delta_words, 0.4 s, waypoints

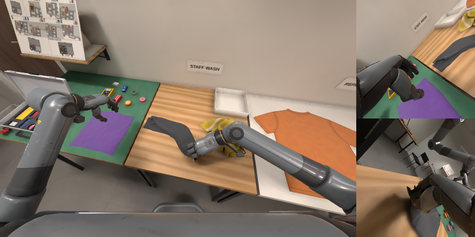R 80 595 252, -34 92 20, -87 -23 -43, 1, tips 18 46 120, 25 64 124, 6 62 125, -14 59 121. L -306 461 376, 4 99 9, -47 10 -87, 44, tips 16 -17 123, 26 -77 125, 6 -77 124, -15 -77 121. Base. Head 0 53. Camera 1436, 0 80 61, 100 0 0

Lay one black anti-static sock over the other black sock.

R left 6 up 14 away 13 tipnear 13 cw 1 tipright 9 close 1t500504499i499493498m500495498r500499500 L right 0 open 1t500500500i500500500m500500500r500500500 B500500500
